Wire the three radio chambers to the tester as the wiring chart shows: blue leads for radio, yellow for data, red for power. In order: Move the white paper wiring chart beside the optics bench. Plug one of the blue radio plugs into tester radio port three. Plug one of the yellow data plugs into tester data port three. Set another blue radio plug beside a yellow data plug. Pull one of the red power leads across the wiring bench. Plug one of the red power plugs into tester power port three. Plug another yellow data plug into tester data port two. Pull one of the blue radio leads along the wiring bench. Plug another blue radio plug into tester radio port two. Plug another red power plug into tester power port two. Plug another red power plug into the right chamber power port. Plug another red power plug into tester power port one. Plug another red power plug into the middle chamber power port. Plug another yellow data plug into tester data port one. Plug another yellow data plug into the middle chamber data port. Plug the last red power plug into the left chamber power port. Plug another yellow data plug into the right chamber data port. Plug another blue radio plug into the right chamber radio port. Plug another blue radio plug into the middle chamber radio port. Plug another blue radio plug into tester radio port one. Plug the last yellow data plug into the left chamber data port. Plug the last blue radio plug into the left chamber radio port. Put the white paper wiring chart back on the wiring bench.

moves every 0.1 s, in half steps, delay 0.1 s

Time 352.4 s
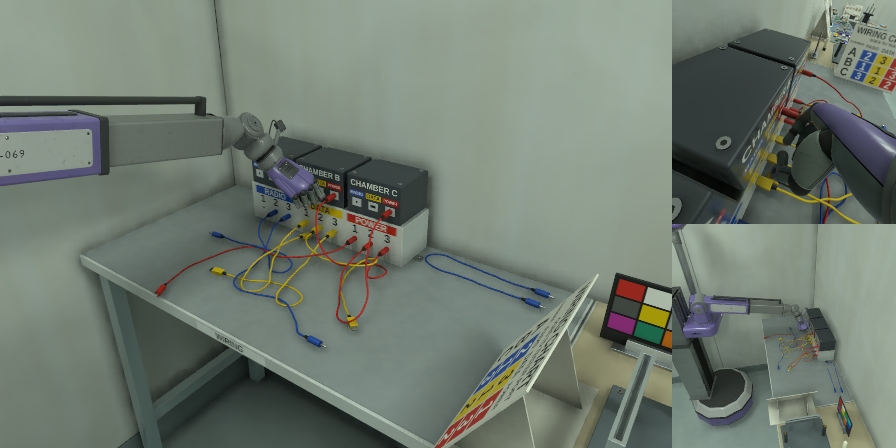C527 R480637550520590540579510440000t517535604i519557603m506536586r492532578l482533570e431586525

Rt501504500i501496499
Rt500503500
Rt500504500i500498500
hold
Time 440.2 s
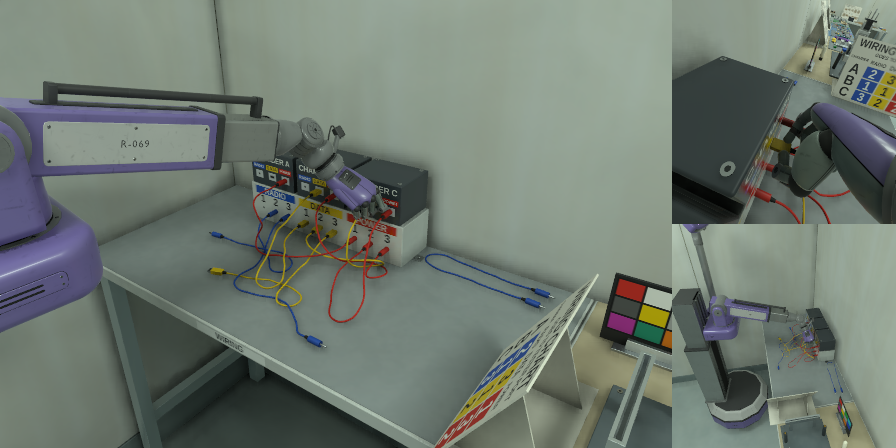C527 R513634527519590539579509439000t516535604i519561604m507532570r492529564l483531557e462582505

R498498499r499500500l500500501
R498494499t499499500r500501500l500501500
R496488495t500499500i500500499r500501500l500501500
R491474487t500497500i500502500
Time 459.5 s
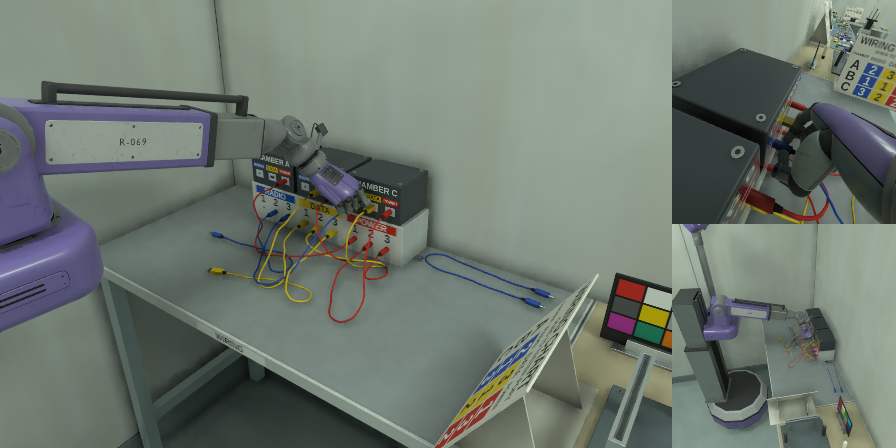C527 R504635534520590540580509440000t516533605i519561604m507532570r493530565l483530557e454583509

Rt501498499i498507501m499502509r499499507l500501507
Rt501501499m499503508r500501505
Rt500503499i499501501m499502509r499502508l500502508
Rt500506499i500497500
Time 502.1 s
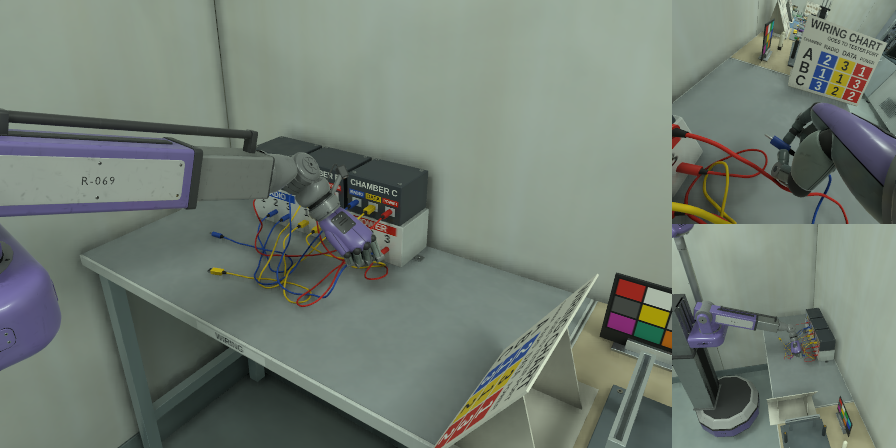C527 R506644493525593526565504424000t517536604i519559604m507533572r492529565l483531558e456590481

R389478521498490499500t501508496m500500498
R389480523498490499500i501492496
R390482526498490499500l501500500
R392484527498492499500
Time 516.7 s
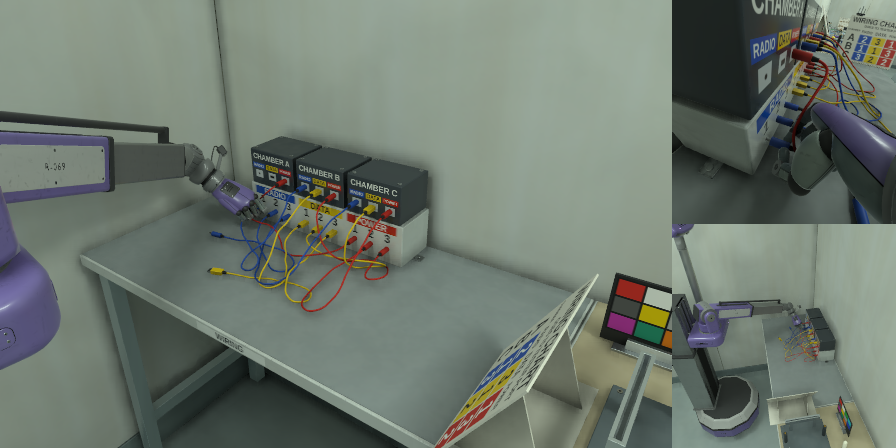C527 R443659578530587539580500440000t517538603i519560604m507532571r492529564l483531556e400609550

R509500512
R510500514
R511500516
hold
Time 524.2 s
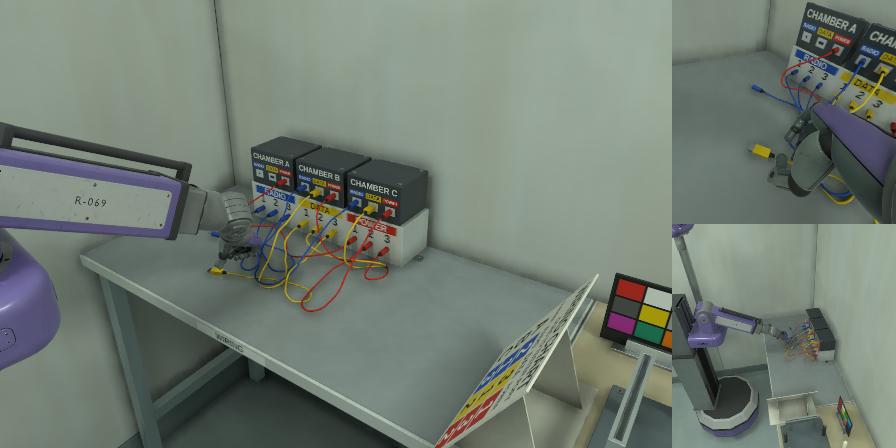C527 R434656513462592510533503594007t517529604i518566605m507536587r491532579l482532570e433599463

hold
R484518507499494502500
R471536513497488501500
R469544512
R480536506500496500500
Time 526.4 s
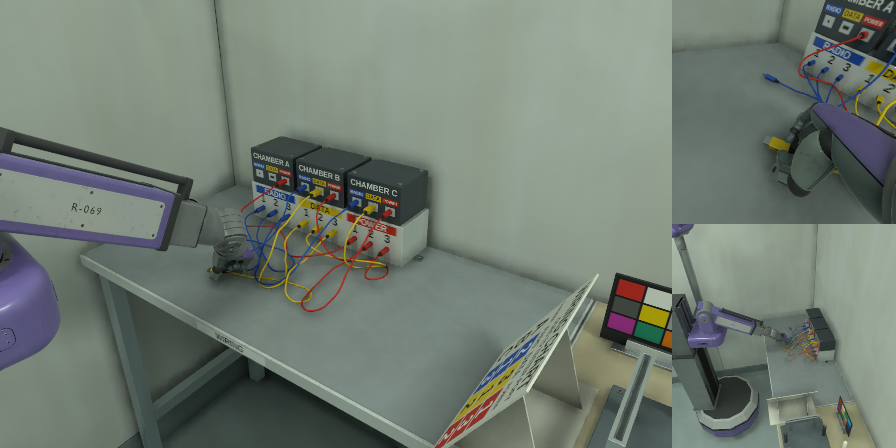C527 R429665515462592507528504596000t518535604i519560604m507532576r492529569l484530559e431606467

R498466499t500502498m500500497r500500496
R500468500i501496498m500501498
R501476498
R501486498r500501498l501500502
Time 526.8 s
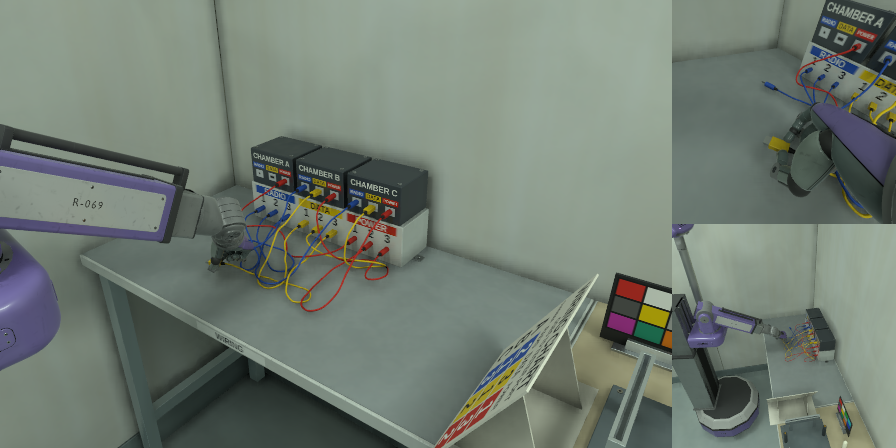C527 R428660516462592507528504596000t518535604i519561604m507532572r492529566l483531557e430602466

R501492498
hold
hold
hold
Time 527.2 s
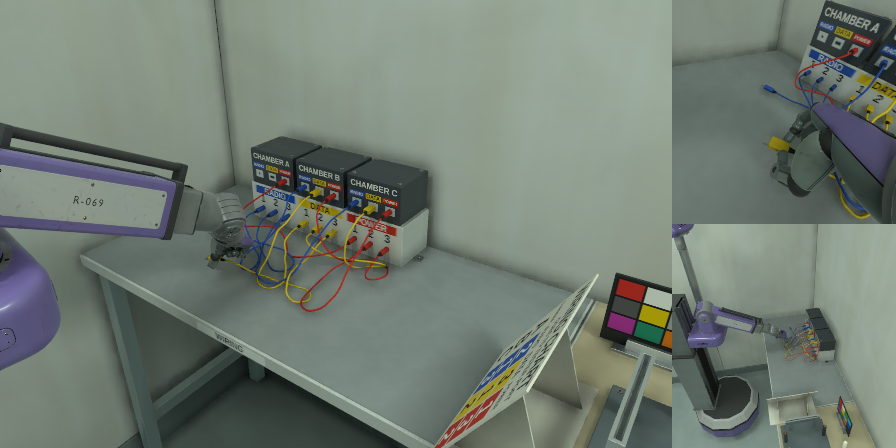C527 R429658515461592507528504596000t518535604i519561604m507532572r492529566l483531558e430601466

R501488503500508500500
R502474508498518499500
R503458518496530500500
R505450529496540500500
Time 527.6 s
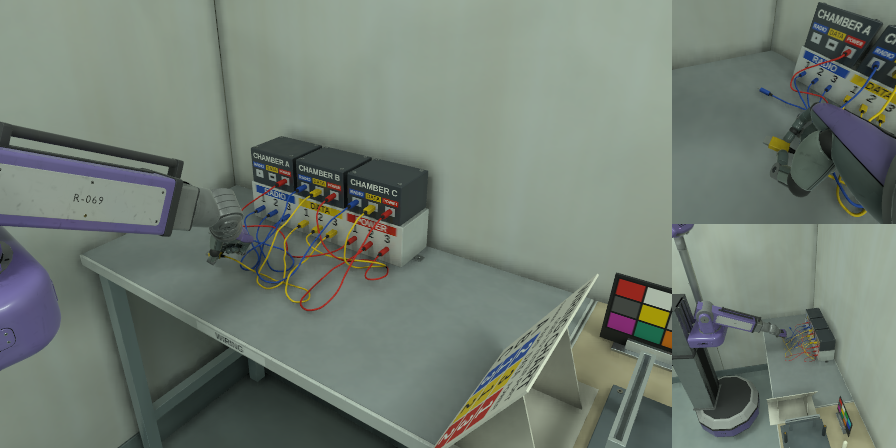C527 R429654517462592510538506592000t518535604i519561604m507532572r492529566l483531558e428597467

R506444544496548500500m500500501
R506444551497554498500t501503498i501494497m500500499r500500497l500500501
R506444555497556498500t501504498i501493497l500501500
R504448554498556496500t500505497i501493496
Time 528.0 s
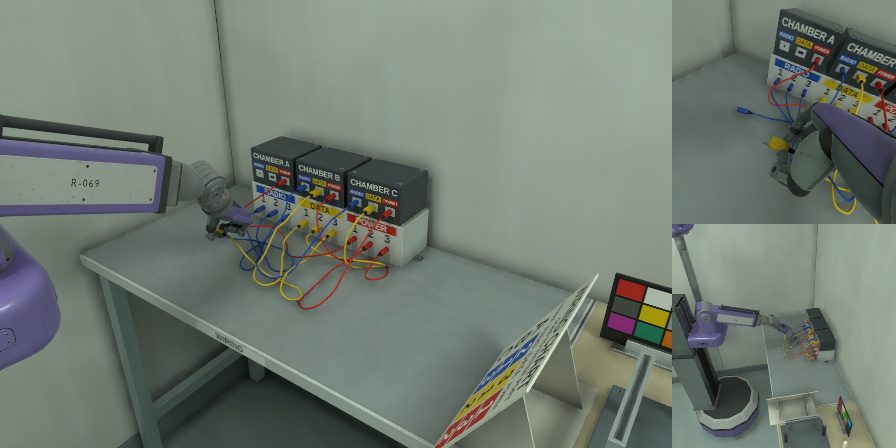C527 R431643528469593520570508571000t518534604i519561604m507532571r492529565l483531557e419588474

R502452553499556497500t500506497i501492496m500500499
R501456552499558497500t500507496i501491495l501500500
R502460553499558497500
R505462553498558496500
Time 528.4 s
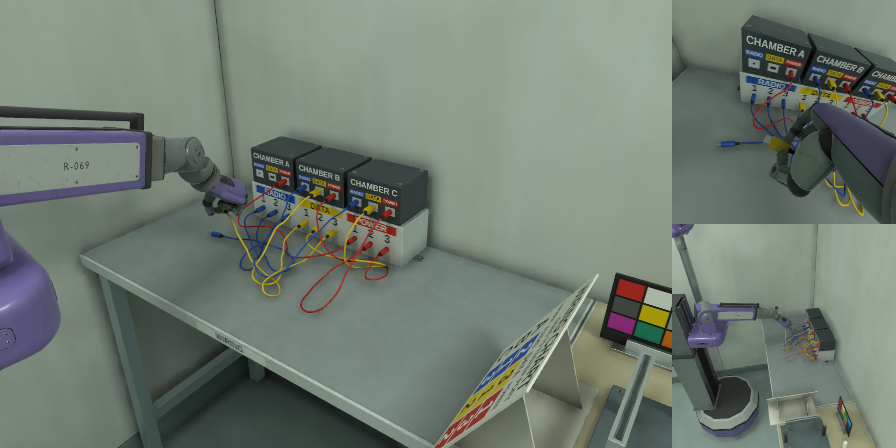C527 R431635538478594528589508544000t518534604i519560604m507532570r492529565l483531557e410581486

R508468552498558496500
R510472553498558496500
R511478554498558496500
R516482554498558496500
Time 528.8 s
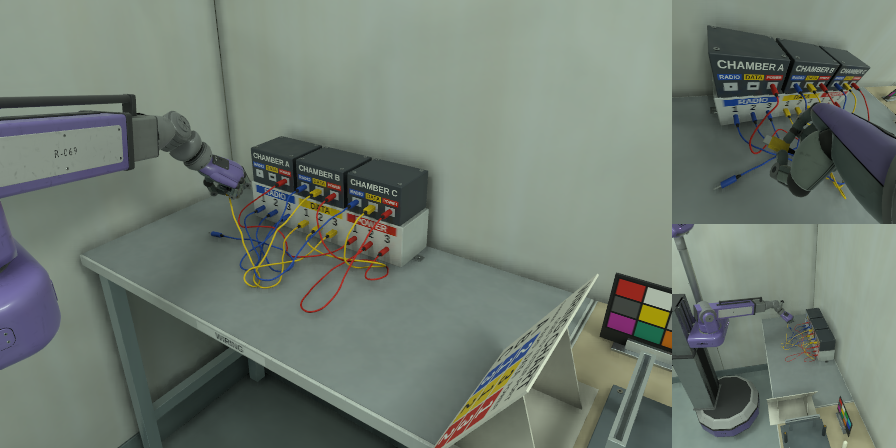C527 R434630550494594532600506502000t518534604i519560604m507532570r492529564l483531557e404577503

R519490554498558499500
R523496554500558500500
R530506554500558500500
R537512551500556500500
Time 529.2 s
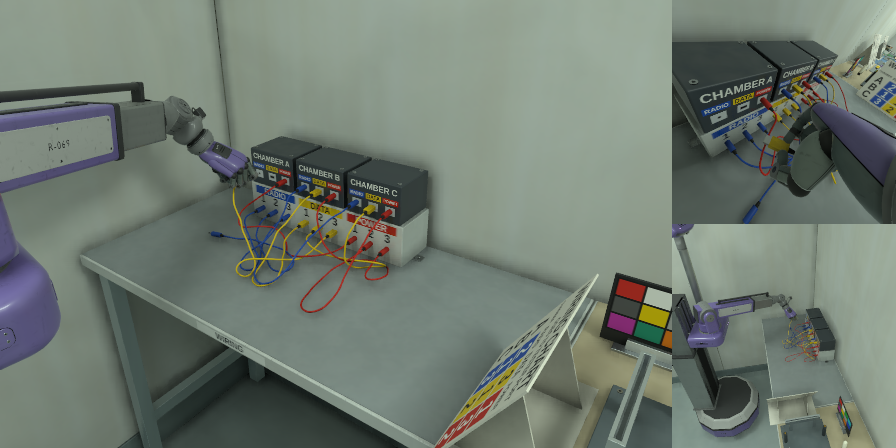C527 R438629559505594532595505469000t518534604i519560604m507532570r492529564l483531557e403577524

R539516547502550501500
R537518539504542500500
R530514528504532500500
R520510517503522499500
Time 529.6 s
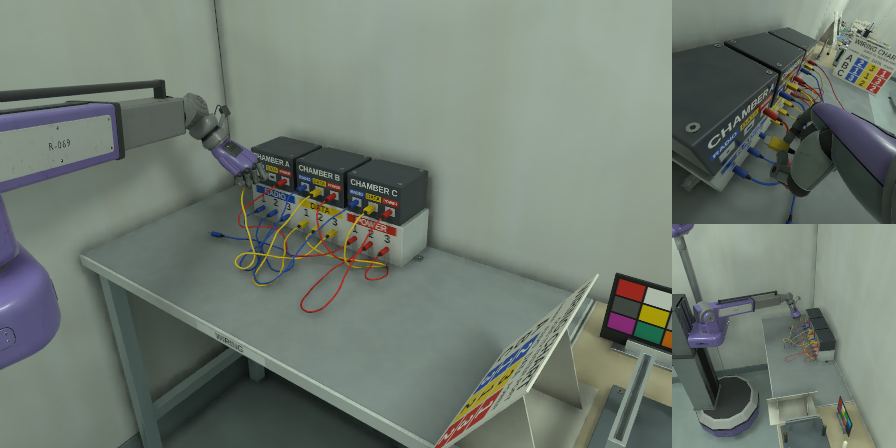C527 R446633567514594531582507443000t518534604i519560604m507532570r492529564l483531557e409580540

R512504507500514500500t500506497i501493497m500500499r500500498
R508502502t500503498i501496498
Rt500502498m500500501
R503498499502500501500i501496498r499500499l500500502
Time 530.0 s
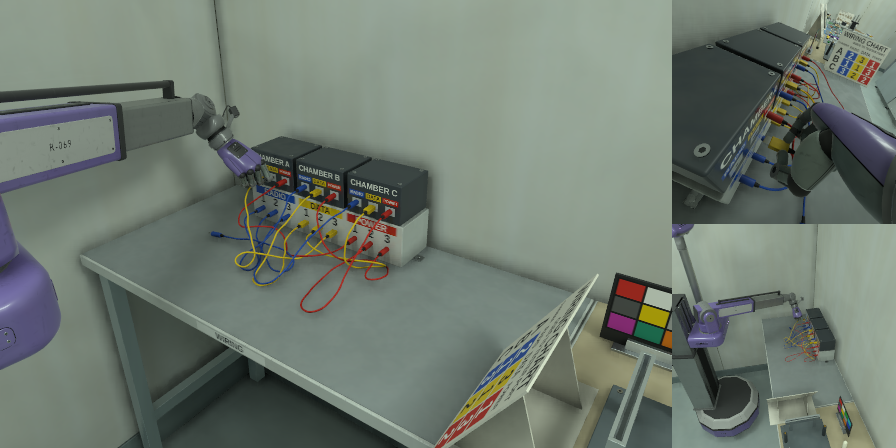C527 R448634569516594530578507437000t518534604i519561604m507532570r492529564l483531556e410581544

Rm500500502r499500500
hold
hold
hold
hold
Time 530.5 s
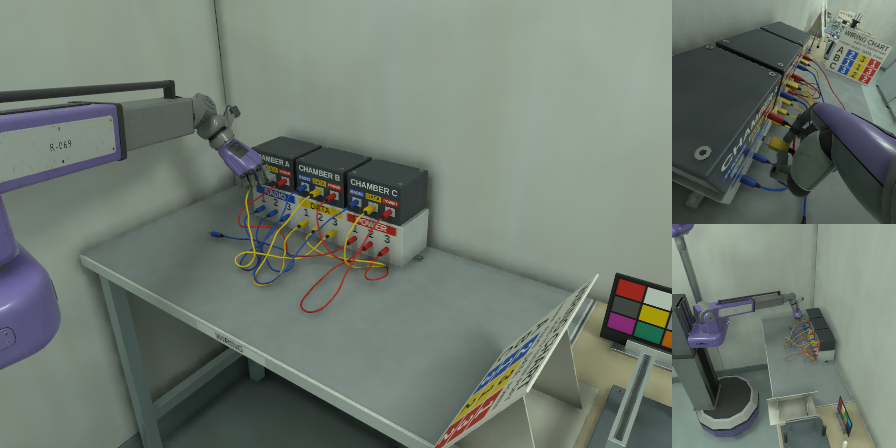C527 R448634569516594531578507438000t518534604i519561604m507532572r492529565l483531557e410581544

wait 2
R505500503496502500500
R509500508494504499500
R512500512
R509498508
R507498507
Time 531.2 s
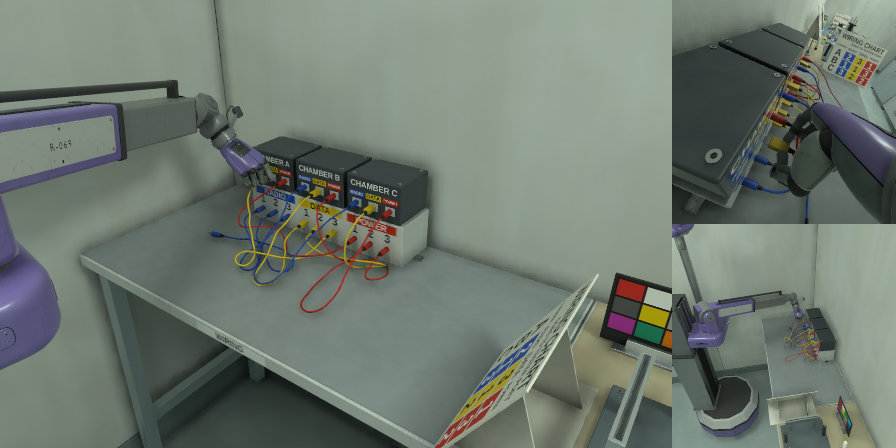C527 R450634571517595528577505436000t518534604i519561604m507532572r492529565l483531557e412582548

R504498505
R503498502
R503498502
hold
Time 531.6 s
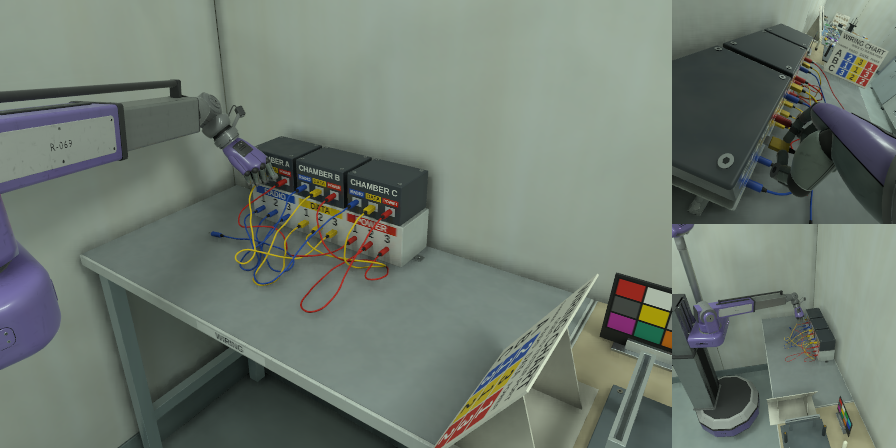C527 R450634572517594528577505436000t517535604i519561604m507532572r492529565l483531557e413582548

Rt501502499m500500501l501500502
Rt501503499i501494497m500501500l501500501
Rt501504498i501493496m500500499r500500498l501500500
R500498500499500502500t501505497i501492496
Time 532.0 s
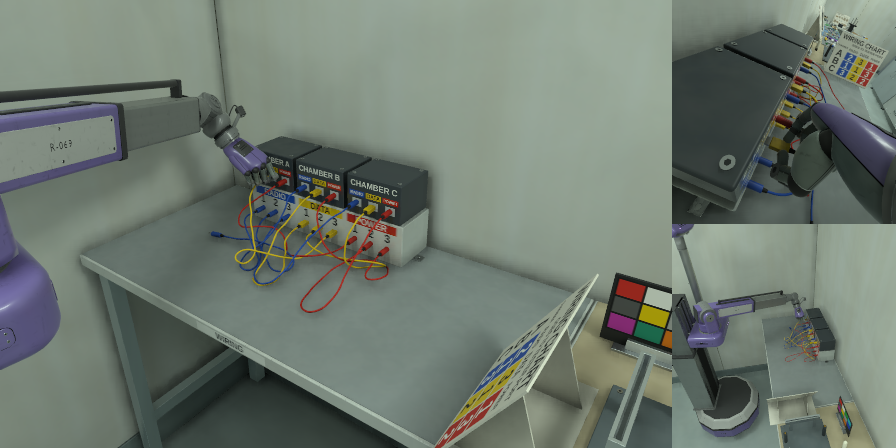C527 R450634572517594528577505436000t517534604i519561604m507533572r492529565l483531558e413582549

Rt501506497m500500499
Rt502507496i502491495m500500499
hold
Rl501500500
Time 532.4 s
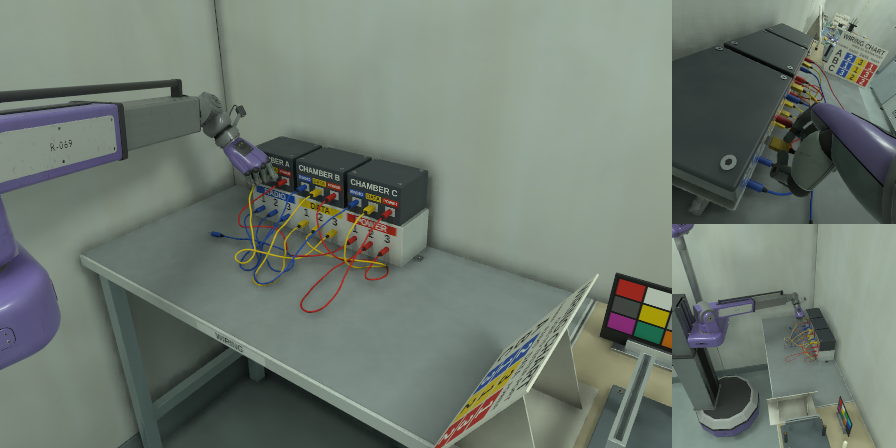C527 R450634572517595528577505436000t518535604i519560604m507533570r492529565l483531557e413582549

R503498499503500499500t501511494i502488493l501500501
R503500499t502514493i503486491
R503500502507502497500t502515492i503484490l501500501
R504500505509502496500
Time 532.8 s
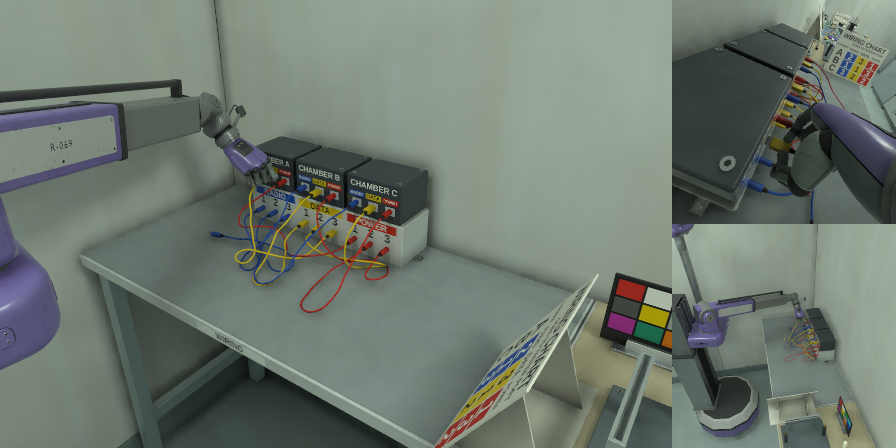C527 R451634572517594529577506436000t517535604i519560603m507533570r492529564l483531557e413582548

R506500509512502496500t503516491i503485491
R507500511515500495500
R509500515512500496500
R509500515
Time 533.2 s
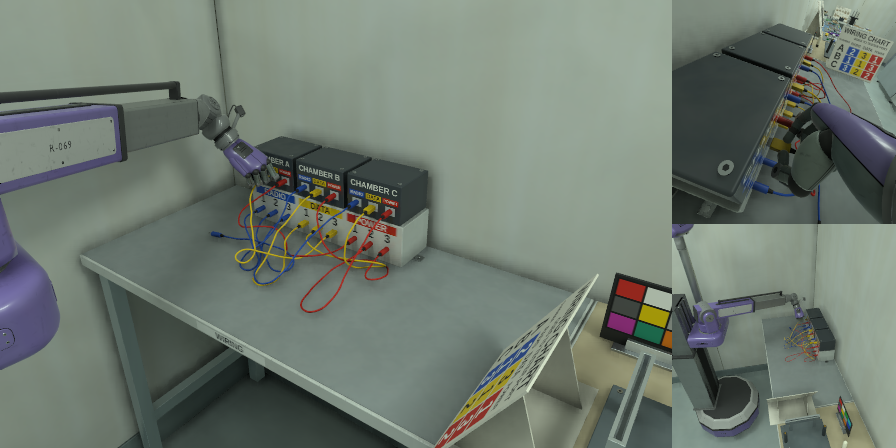C527 R451634573520591536576509435000t516535604i519560603m507533570r492529564l483531557e412583546

R510500514503500499500
hold
R506500509
hold
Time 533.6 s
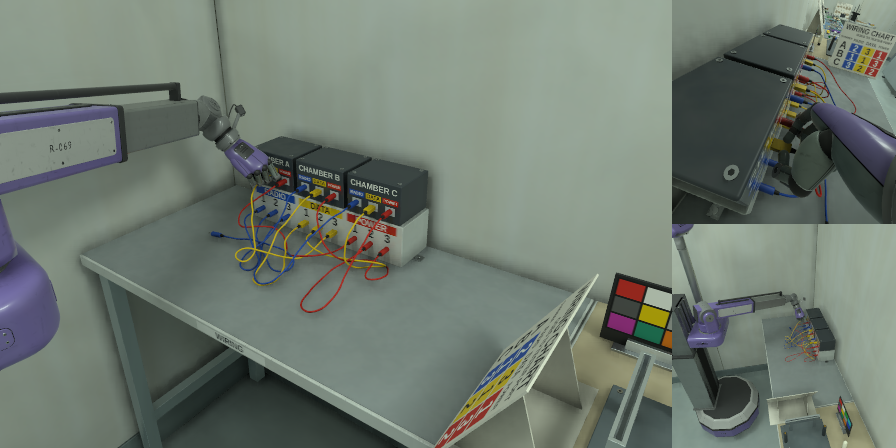C527 R452634574521590538576509435000t516535604i519560603m507533570r492529564l483531557e413583547

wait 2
R502500504t503508496i501492496r500500499l501500500
R500500500t501500500i500500499r500500499l500500499
R498500499t500499500i500501500r499500500l500500501
R499498497r499500500l500500501
R498494496t500498500r500500501
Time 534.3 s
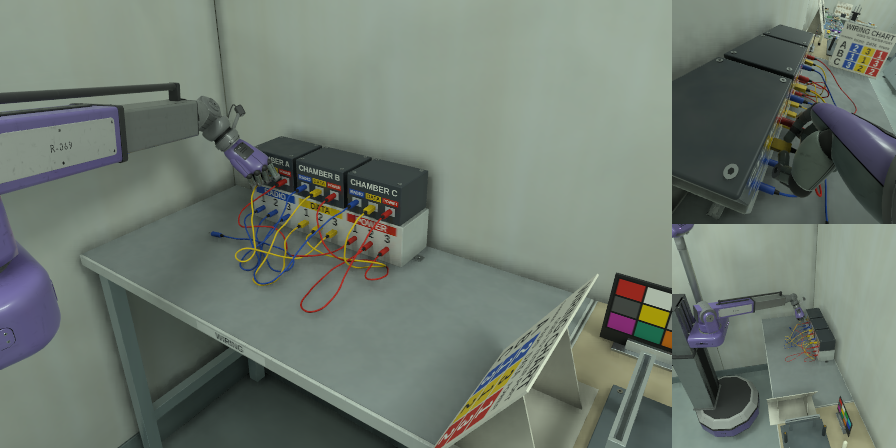C527 R452634574521590538576509436000t516534604i519562604m507533570r492529565l483531557e412583546

R495488492t500498500i501500500r501500500
R491474488t500495501i500504501m500500501
R487460480500498500500t500498500i499502500m500501505r500500503l500500502
R482460475498488499500t501499499m500501508
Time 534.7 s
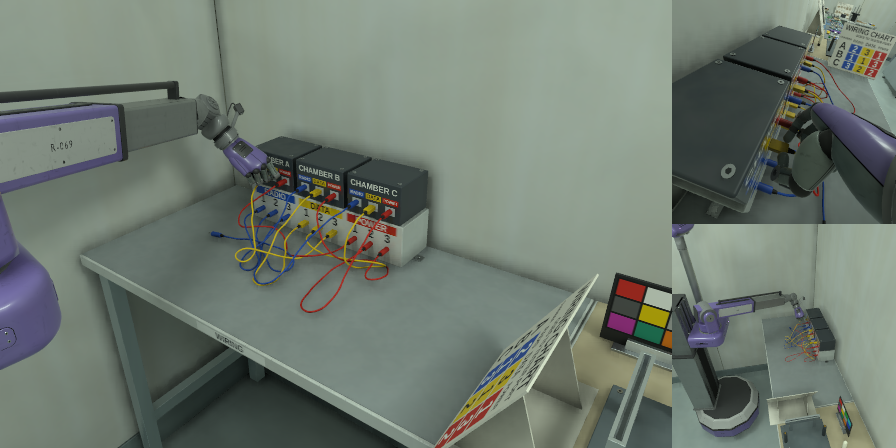C527 R450630572521590538576509436004t516530605i519565605m507533572r493529566l483531557e411580544

R478468470497474501500m499502509r499500503l500501508
R468478461493456500500t501500500m499501505r499502508l500501509
R455486451493444500500t501500500m500501503r499501504l500500506
R445500445491436499500m500501503r500501503l500500505
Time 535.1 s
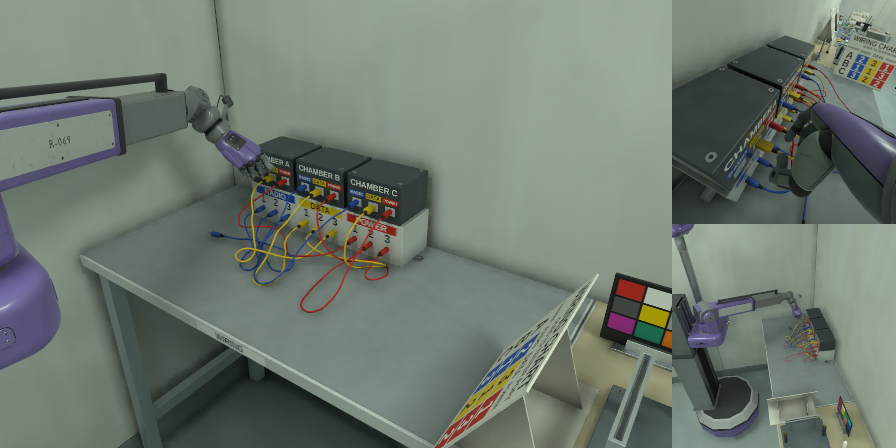C527 R445626567513591539588508452004t517530604i518565604m506534580r492530573l482531565e406575531

R444516446491434499500m500501503r500501503l500501504
R448536454492434498500m500501503l500501502
R452550463492434498500m500501503r500501503l500501502
R458562472492436498500m500501503l500501502
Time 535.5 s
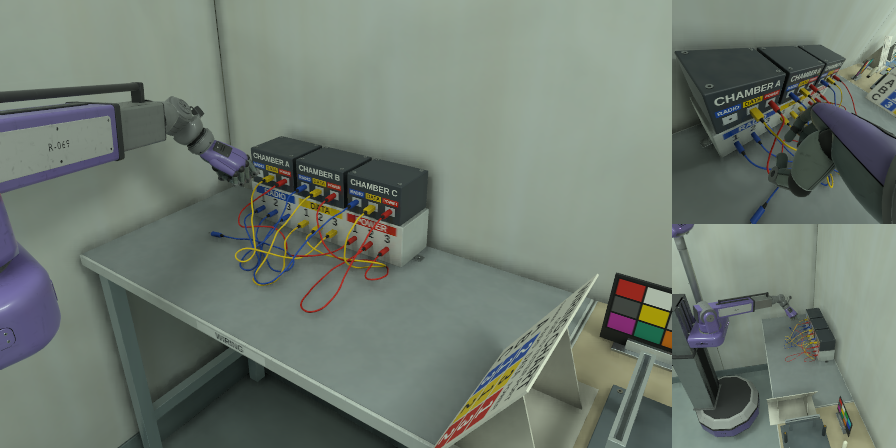C527 R434631558498594535600505494005t517530604i518565604m507535583r492531577l482532569e402580512

R467568482492436498500m500501503
R473572490492434498500
R478572498492436498500
R483566504493442496500
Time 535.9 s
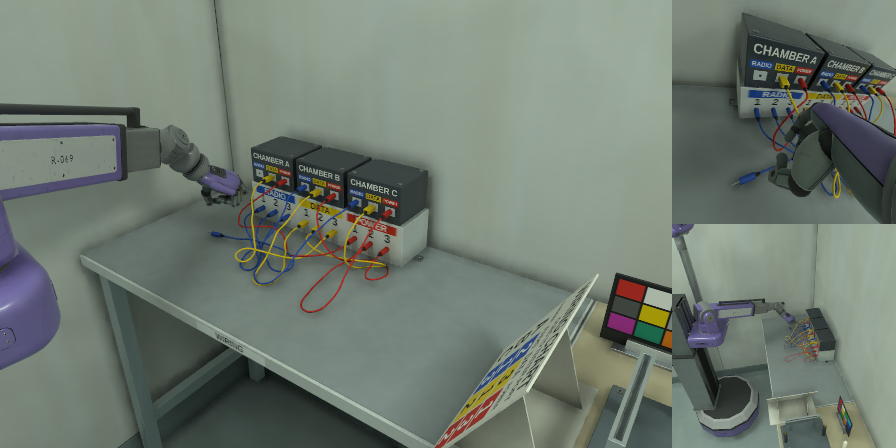C527 R427644554486596526593504537005t517530604i518565604m507536586r492532578l482532570e404590504

R490556505495450497500
R494540506497462498500
R495526504498474499500
R498514503500484500500
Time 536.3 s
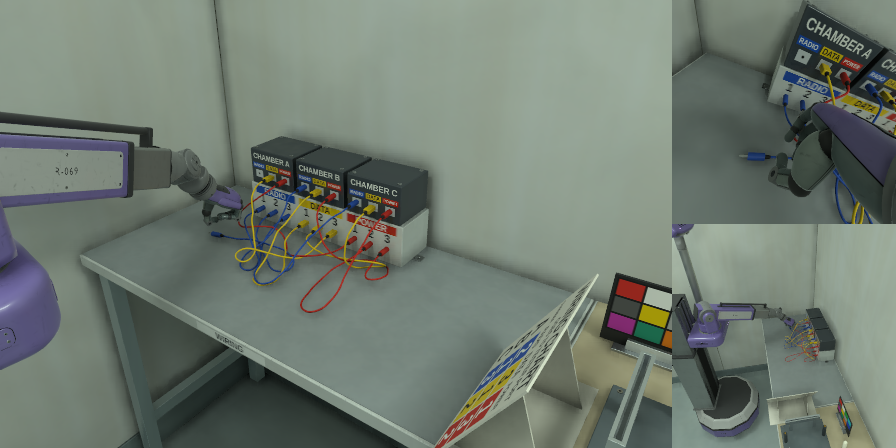C527 R424654555482597517577503563005t517530604i518565604m507536586r492532578l482532570e408597504

R500508500500492500500
hold
hold
hold
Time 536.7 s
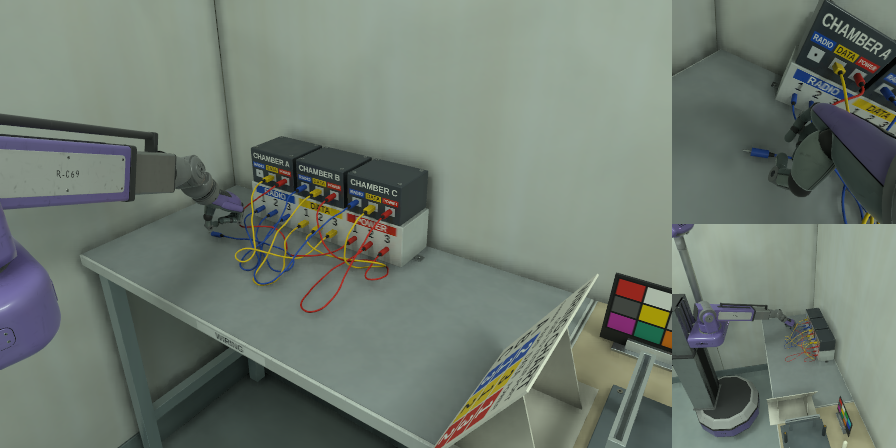C527 R424656556481597516574503567005t517530604i518565604m507536586r492532578l482532570e409598504

R489520507499488502500
R480540513497480501500
R481548516500482500500
R486538510500492500500
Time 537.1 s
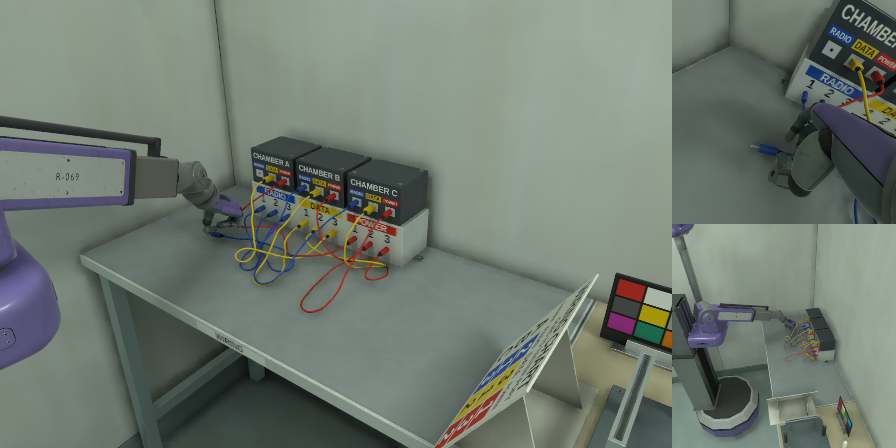C527 R421662558480597513567504574005t517530604i518565604m507536586r492532578l482532570e409603506

R492532505
R497526501t500502500i500499500
R500516500t500505500i500496500
R499510497
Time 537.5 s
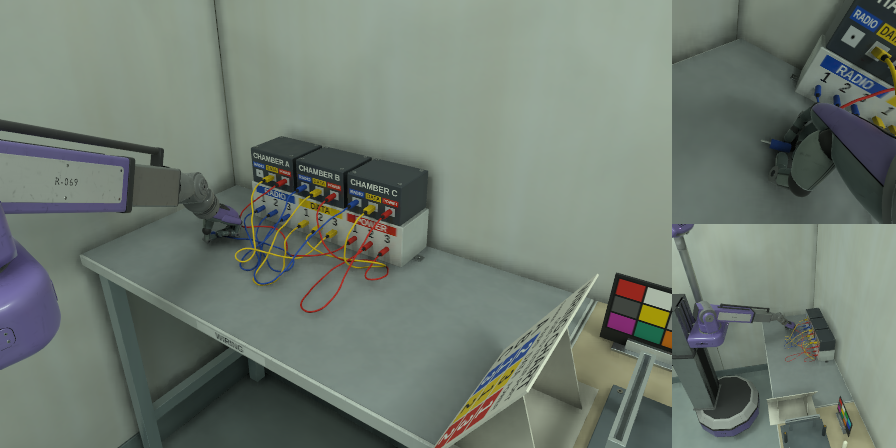C527 R420667559480597513567504575003t517532604i518563603m507536586r492532578l482532570e408608507

Ri500497501
R499508497i500497500
Rt500502501i500496501
Rt500500501i500501501
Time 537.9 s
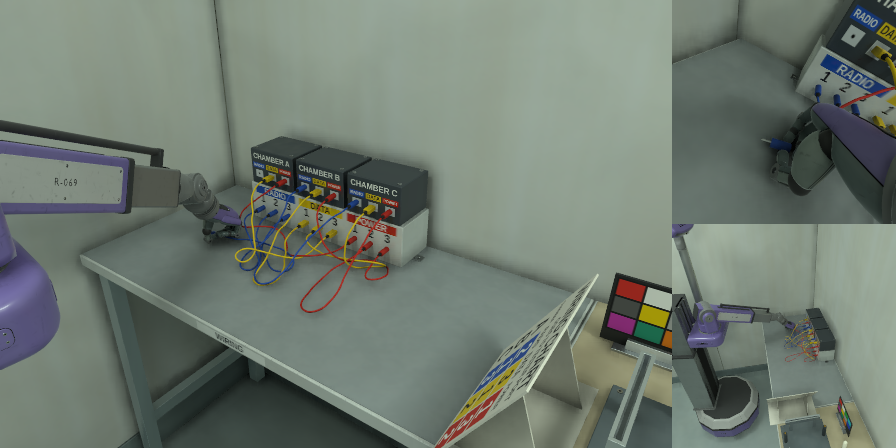C527 R420667559480597513567504575000t518534603i519560603m507536586r492532578l482532570e408608507

Rt500503499i500498499m500500499r500499498l501500499
Rt501506498i501494498m500498496r500499496l501499496
Rt501508497i502492497l502499496
Ri501493497m500498496r500499496l502499496
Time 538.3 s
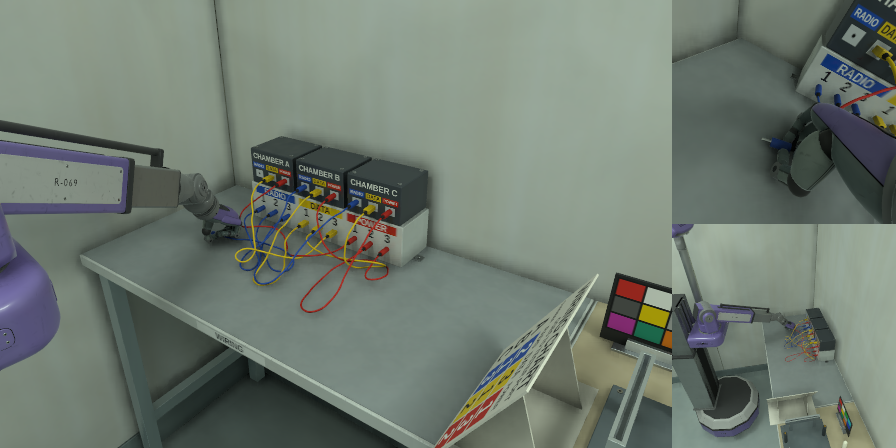C527 R420667559480597513567504575000t518536603i519559603m507535583r492531575l483532567e408608507

Ri501493497m500498496r500499496l501500496
Rm500499496r500499496l501499496
R501500498t500507497m500499496r500499496l501499496
R501492498m500499496r500499496l501500496
